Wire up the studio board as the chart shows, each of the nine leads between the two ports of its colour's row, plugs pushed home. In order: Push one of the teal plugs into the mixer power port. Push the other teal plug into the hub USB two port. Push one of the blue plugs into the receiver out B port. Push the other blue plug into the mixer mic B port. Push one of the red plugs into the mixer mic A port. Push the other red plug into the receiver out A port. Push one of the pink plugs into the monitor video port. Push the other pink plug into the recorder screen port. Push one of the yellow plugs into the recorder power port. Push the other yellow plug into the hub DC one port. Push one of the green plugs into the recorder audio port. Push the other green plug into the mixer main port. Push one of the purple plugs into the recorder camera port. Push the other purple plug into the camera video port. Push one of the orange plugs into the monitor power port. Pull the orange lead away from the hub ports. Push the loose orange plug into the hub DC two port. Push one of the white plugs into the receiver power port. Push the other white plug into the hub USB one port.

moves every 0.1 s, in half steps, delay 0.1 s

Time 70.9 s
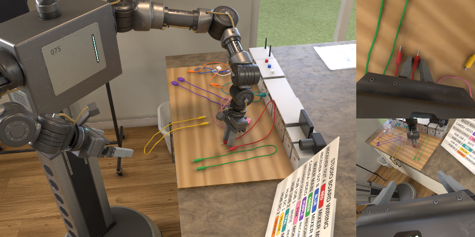C538 R449671441551566555574500432110e357598387 L534754531478597490460500591016e533655588

L500500500500500500495
hold
L500500500500500500497
hold
L500500500500500500497
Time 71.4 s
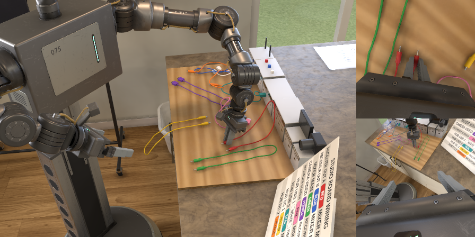C538 R449671441551566555574500432110e357598387 L534754531478597490460500591011e533655588

L500500500500500500497
L500500500500500500497
L500500500500500500497
L500490500500500500497
L502476501500498500497
L503452510500492500497
L505430523500484500497
L512410551500466500497
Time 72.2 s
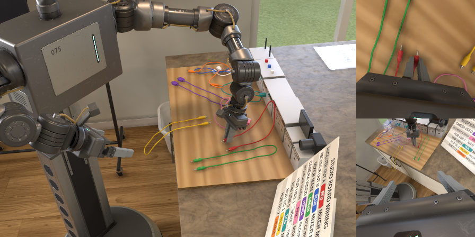C538 R449671441551566555574500432110e357598387 L534748532478597489456500590011e533650593

L519396579499446502497
L525390609499424502497
L531390628499410502497
L532396637500406500497
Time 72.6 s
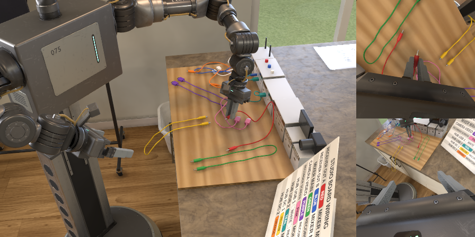C538 R449671441551566556574500433110e357598387 L539726549485597481423500563011e524640620

L532404637500404500497
L533422635500402500497
L534442637499402502504
L536470638499402502500
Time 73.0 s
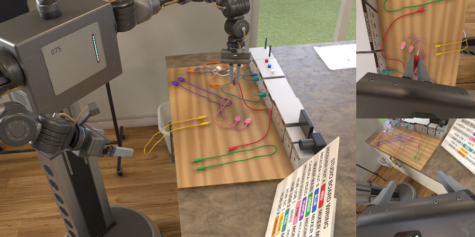C538 R449671441551566555574500433110e357598387 L545708577501597474400501500011e506636644

L537488640500402500500
L535498640501402498500
Re500500500 L534500639501402498500e439480542
L533500635501404498500e453468526
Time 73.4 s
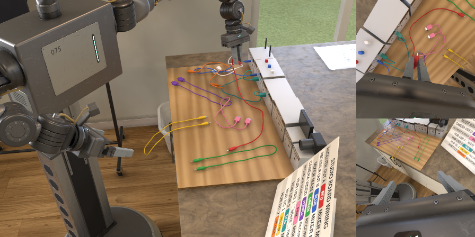C538 R449671442551566555574500432110e357598387 L553705606517596480423500436011e491634656

L534498637503404499500
L533498628501410498500
L531504615501420498500
L527516592503436499500
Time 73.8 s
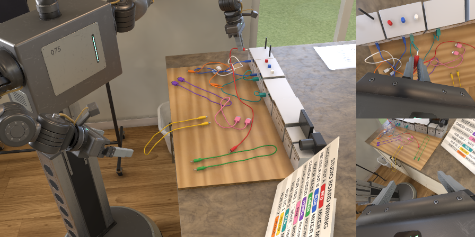C538 R449671441551566555574500432110e357598387 L559705633526596494479499402011e486630659

L522532565502456501500
L517552531502478501500
L513568511501492498500
L513582500501498498500
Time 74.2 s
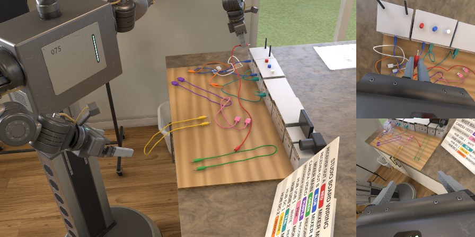C538 R449671441551566555574500432110e357598387 L563713645526597502507500400011e489631657

L513586498
L515590499
L515590501
L513580498
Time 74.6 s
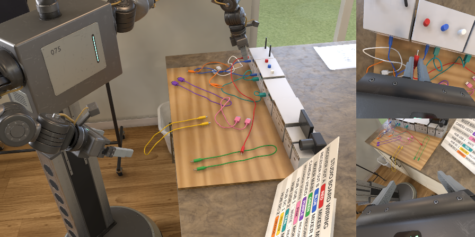C538 R449671441551566555574500432110e357598387 L566731645526596502508500400011e496635653

L510568497
L505548498
L503530499
L502512501
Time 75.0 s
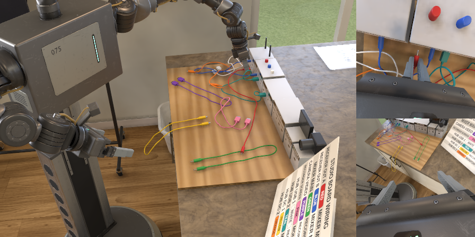C538 R449671441551566555574500432110e357598387 L568744645526596502507500400011e501638649

hold
hold
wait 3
L501500498
hold
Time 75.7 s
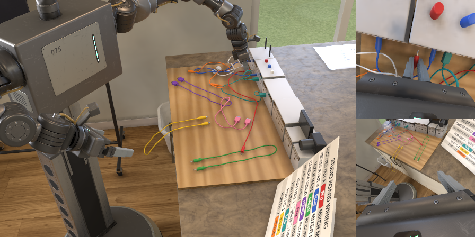C538 R449671441551566555574500432110e357598387 L568745645527596502507500400011e501639648

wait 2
L500498500500500500490
L504500501
L506500500
L508500501
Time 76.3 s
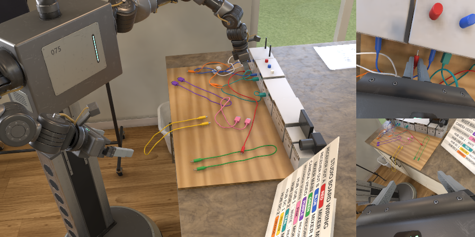C538 R449671441551566555574500432110e357598387 L569745645527596502507500400011e502639648

L510500501
L511500500
L511500500
L511498500
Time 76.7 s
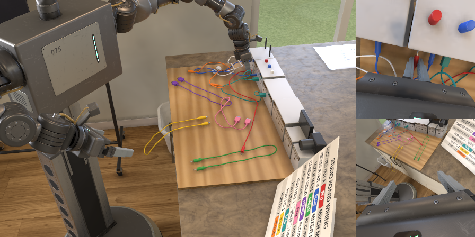C538 R449671441551566555574500432110e357598387 L571745645526596502507500400011e503640647

L511498500
L513498500
L515498499
L517498500
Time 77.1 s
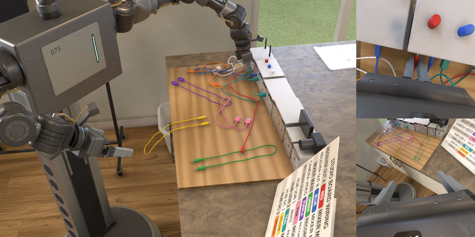C538 R449671441551566555574500432110e357598387 L572745646526597502507500400011e504641645

L517498500
L519498500
L523500502
L525500500
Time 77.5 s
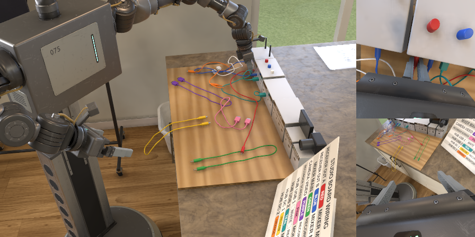C538 R448671441551566555574500433110e357598387 L573745646524597502507500400011e506642644

R504500499 L525500500
L526500499
L504504501500500500500
L504502499501500496500
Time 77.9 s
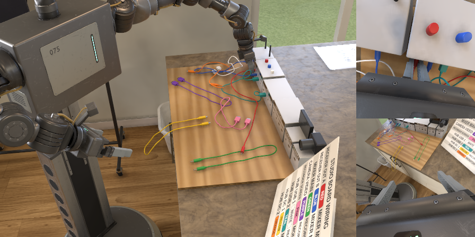C538 R448670441551566555574500433110e357598387 L574745646524597502507500400011e507642643

hold
hold
hold
hold
